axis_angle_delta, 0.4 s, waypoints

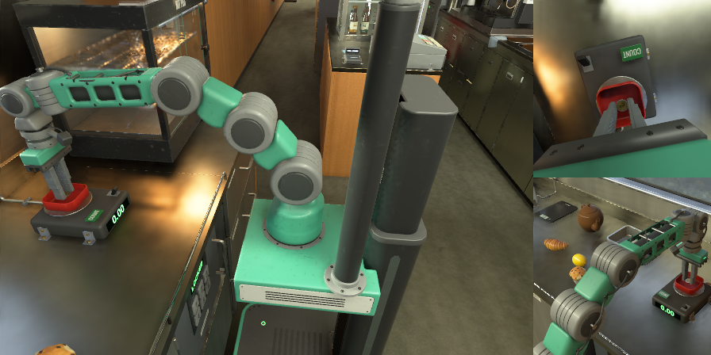R 673 1 973, 0 0 -100, 0 100 0, 24. Camera 49 654 1517, 10 -82 -57, -99 -12 0

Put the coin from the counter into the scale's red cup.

position: 0.0 0.0 -1.9; rotation: 0.12 -0.99 0.02 0.1; gripper: 1.8
